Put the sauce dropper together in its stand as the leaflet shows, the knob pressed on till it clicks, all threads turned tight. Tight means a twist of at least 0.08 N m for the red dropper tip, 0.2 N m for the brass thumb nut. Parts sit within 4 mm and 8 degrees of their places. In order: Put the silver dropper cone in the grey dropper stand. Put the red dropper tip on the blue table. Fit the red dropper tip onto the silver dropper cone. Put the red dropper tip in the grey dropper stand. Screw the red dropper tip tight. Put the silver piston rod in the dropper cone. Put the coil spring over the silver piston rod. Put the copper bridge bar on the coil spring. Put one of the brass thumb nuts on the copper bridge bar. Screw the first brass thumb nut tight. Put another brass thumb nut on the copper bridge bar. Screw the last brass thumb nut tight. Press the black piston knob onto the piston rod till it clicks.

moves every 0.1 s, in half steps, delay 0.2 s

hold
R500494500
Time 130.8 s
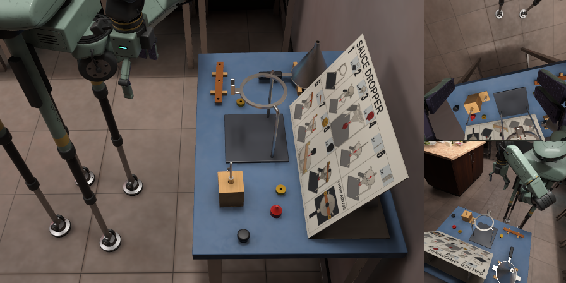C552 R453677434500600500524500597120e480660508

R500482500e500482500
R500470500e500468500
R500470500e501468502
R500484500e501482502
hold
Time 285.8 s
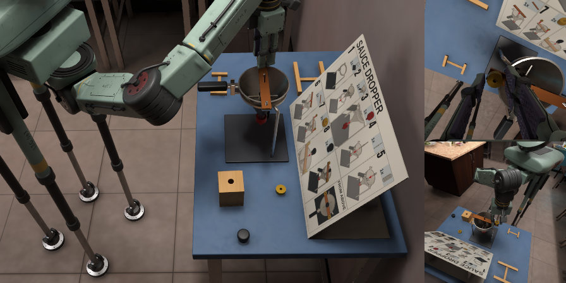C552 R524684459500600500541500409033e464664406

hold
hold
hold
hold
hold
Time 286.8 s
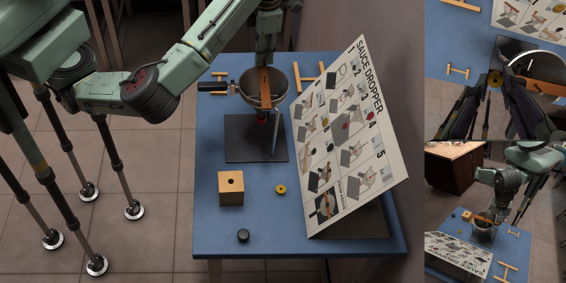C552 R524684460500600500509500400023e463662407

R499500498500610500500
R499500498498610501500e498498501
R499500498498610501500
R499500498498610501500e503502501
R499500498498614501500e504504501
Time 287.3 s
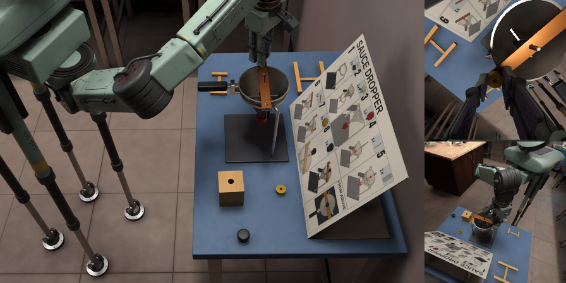C552 R524684460500600501420501440023e460659407

R499500498498612501500e503500501
R499500498499612503500e499496503
R499500496499612503500e497496503
R499500496499610503500e503502501
R497500497499610503500e500500500
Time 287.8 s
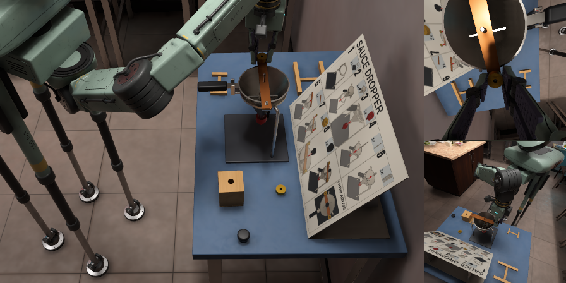C552 R525684460500600501408500540023e460659407

R497500497498612501500e502502499
R497500497498612501500
R497500499499612503500e499498503
R497500499501612502500e503502501
R497500499498612501500e500502500
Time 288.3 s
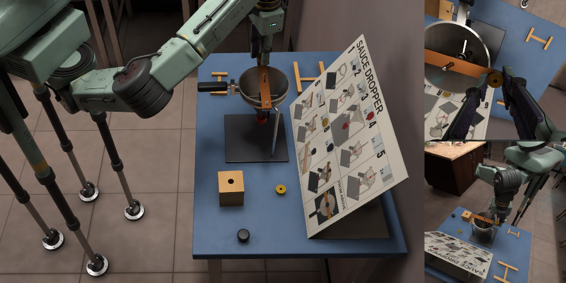C552 R525684460500600500486500599023e460658407

R497500499498612501500e502504499
R497500499498614501500
R497500499501612502500e498498501
R498500501501610502500e500500500
R498500501499610503500e504504501
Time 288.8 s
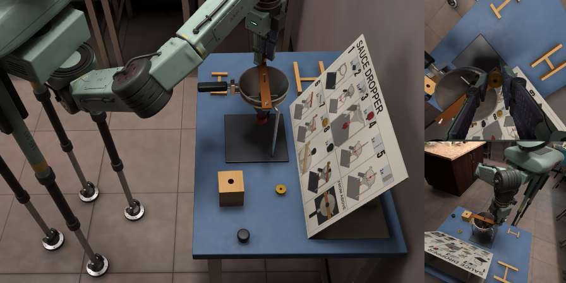C552 R525684459501600500579499561023e460658407

R498500501498614501500
R498500501498604501500
R498498501500584500500e491488505
R498498501500556500500
R500498500501528502500
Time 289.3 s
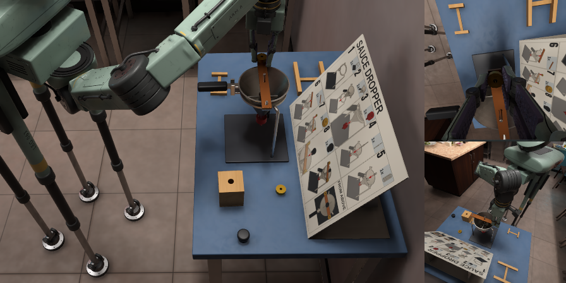C552 R525684459500600499597499474023e458656407

hold
hold
R498498501500502500510
hold
hold
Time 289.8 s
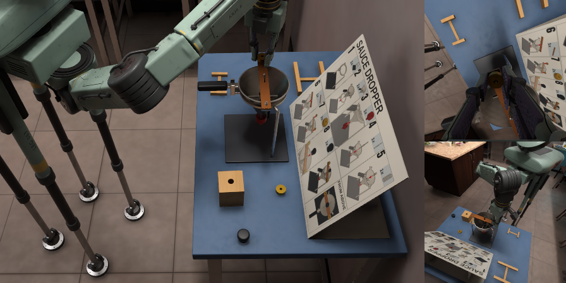C552 R525684459500600500593500463023e458656408

hold
R500502500500496500500
R500502500500476500500
R500500500500452500500
R500500500500426500500
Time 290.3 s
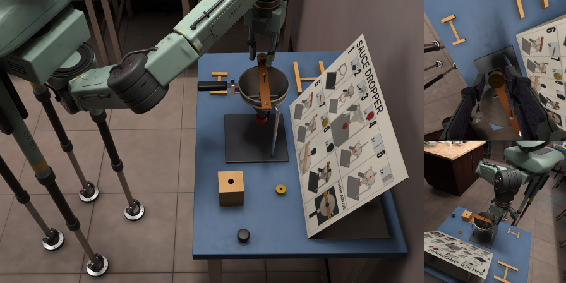C552 R524684459500600500595500469033e459657407

R500500500500402500500
R500500500500392500500e525532498
R500500500500398500500e517520500
R500500500500422500500e508510499
R500500500498452501500
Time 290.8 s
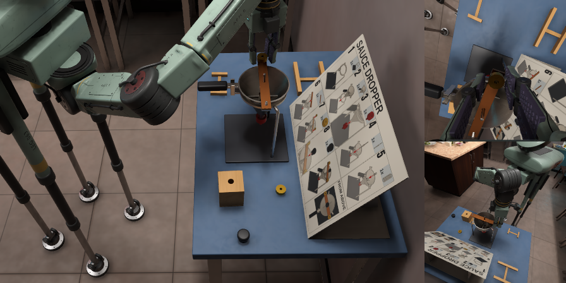C552 R524684459500600500586499551033e464664406

R500502500498478501500
hold
R500500500
hold
R500500500500500500481
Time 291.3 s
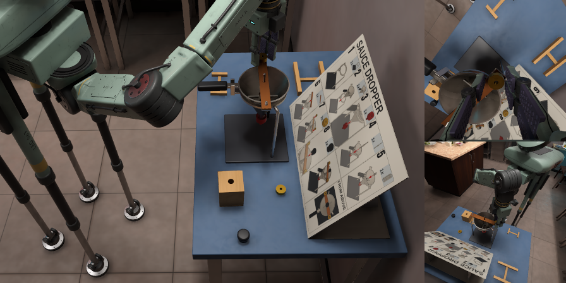C552 R524684459500600500572500569033e465665406

hold
hold
hold
hold
hold
hold
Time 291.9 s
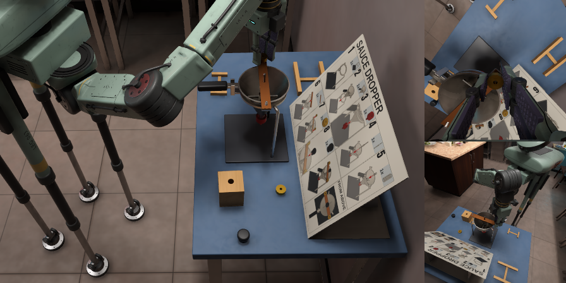C552 R525684460500600500572500569023e465665406

hold
R499500498501506502500
R499500498501526502500e490486501
R499500498500554500500
R499498498498584501500
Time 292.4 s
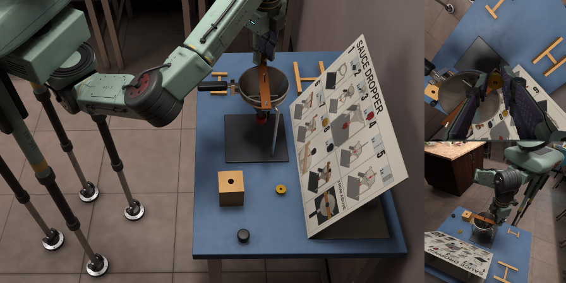C552 R525684460500600501574500567023e464664406

R499498496498598501500
R499498496498582501500e480472503
R497498497500556500500
R498498501500530500500
hold
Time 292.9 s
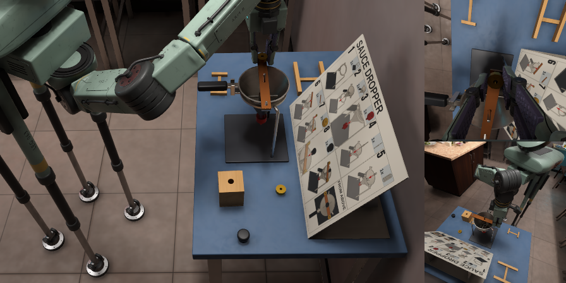C552 R525684459500600500600500506023e460658407

hold
R497498499501524502500
R497498499501548502500
R497498499500558500500
R497500499498554501500e499496503
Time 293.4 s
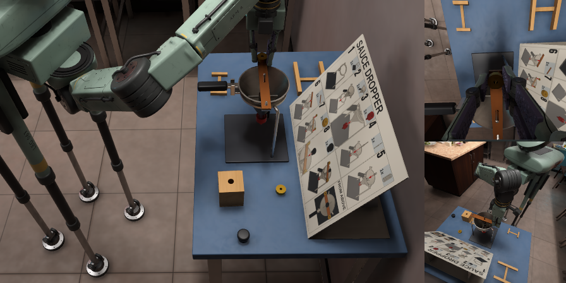C552 R525684460500600500599500487023e459657407

R497500497499536503500
hold
R497500497
hold
hold
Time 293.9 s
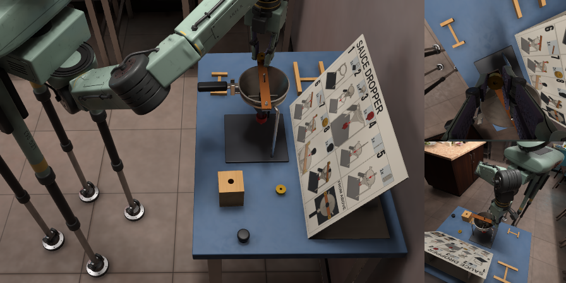C552 R525684460500600500591500459023e459656407

R499500498
R500500500498504501511
hold
hold
hold
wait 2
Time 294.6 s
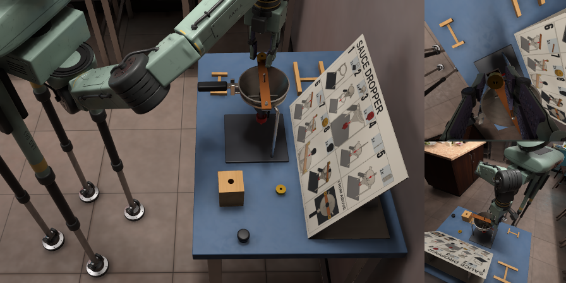C552 R525684460500600500590500457034e459656408

R500490500
R503478497502498499500
R521468476499482492500
R542462450498464482503
R558462429498448475500
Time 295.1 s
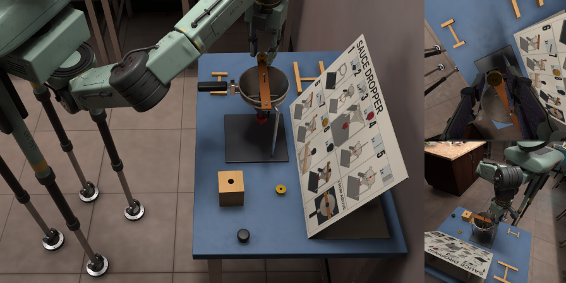C552 R527680458503600500593497462034e459656408

R568464415498438471500
R575466411497434467500
R571470412495434468500
R562484415495434472500e495526474
R547504422495432479503e500530475
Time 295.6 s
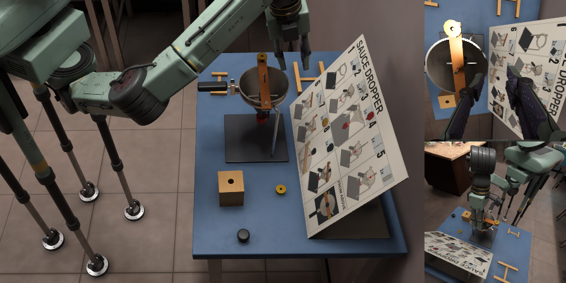C552 R544670436527596506595472517037e459662402

R527532430491430486500e500540468
R506560439485430494500e498548465
R488586447482430502500e495554461
R476602453482430508500e491556463
R469610453480430511500e490556463
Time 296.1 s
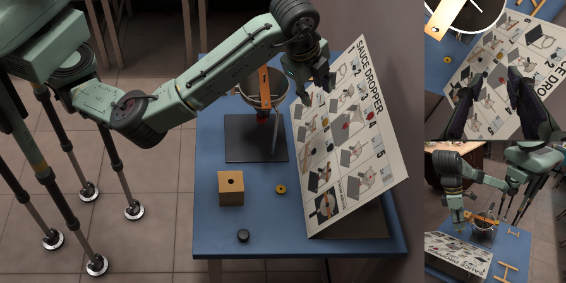C552 R549681418528595516563469572040e458673394

R469612453479430512503e485546467
R470610455479430512500e476526472
R469608453480428511500e474520475
R469608452480428511500e477524476
R471604453480432511500e478518480
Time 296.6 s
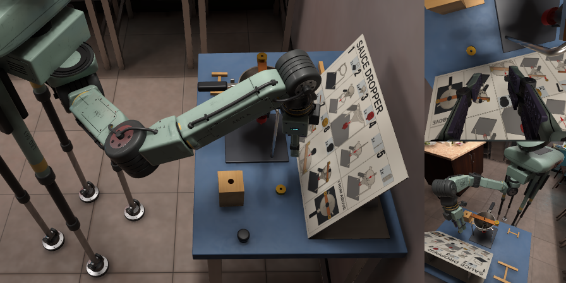C552 R541711406509599510507489599043e453684385

R478582465484448510500e485512486
R487546479491468505500e493510492
R492522490496484501500
R499506496498496501500
hold
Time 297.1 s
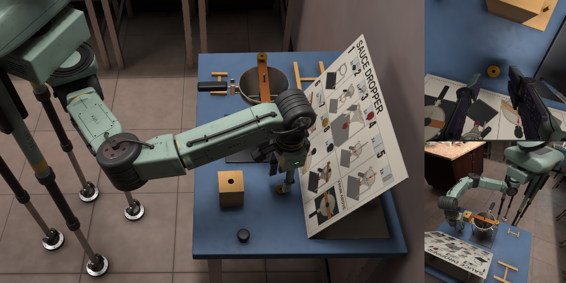C552 R536729398500600500467500594043e449688381

hold
R500524500
R502546499
R502550499
R503534501
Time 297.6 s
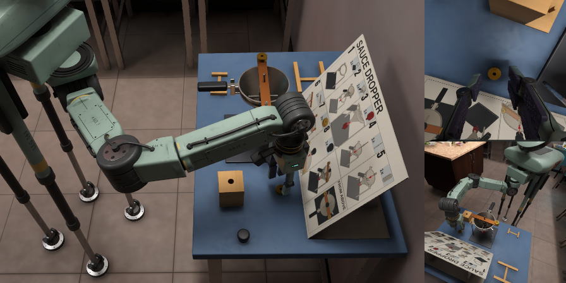C552 R536734398500600500467500594043e449690381

R500520500
hold
R500500500
R501498502500500500474
hold
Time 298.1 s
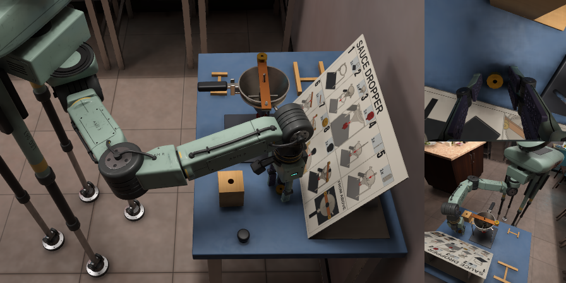C552 R536739398500600500467500594043e449693380

R500500500
hold
hold
hold
hold
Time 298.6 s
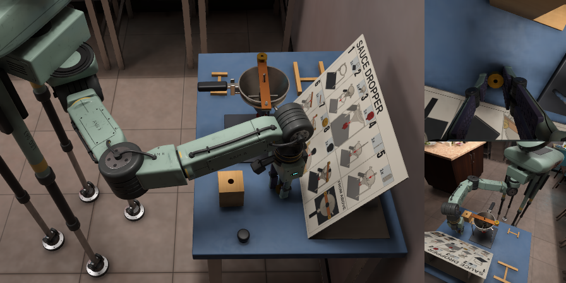C552 R536739398500600500467500594024e449693380

hold
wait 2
R500478500e497480503
R501454502500496500500
R499432504500482500500
R501424508500464500500
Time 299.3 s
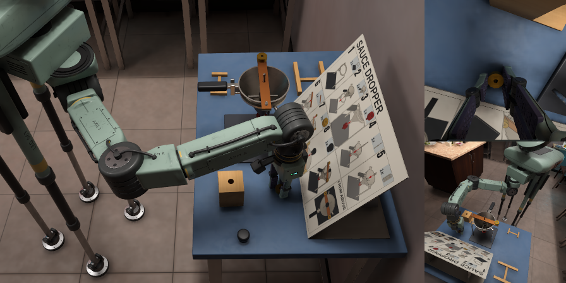C552 R536736398500600500467500594023e449690381

R503424514497446499500
R504428518497432499500e511464520
R503426520497426499500
R502426518497426499500
R504430518496426499500
